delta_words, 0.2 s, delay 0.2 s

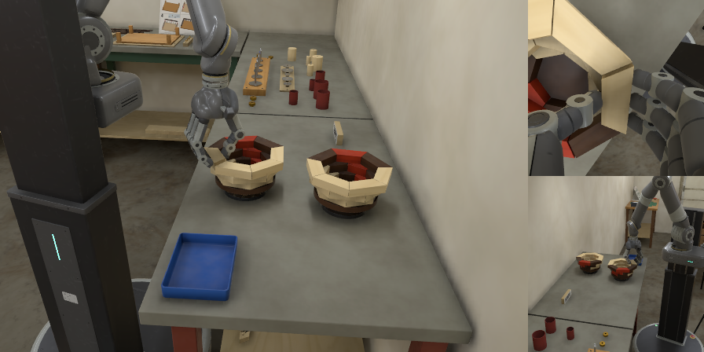R -110 482 962, -3 100 -2, -92 -3 -39, 28, tips 0 -27 175, 30 24 178, 0 24 178, -30 24 178. Base. Camera 610, 1 49 87, 100 -3 0

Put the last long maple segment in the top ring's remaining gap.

R left 1 down 12 close 15t500526489i500486495m500486495r500486495 B500500500
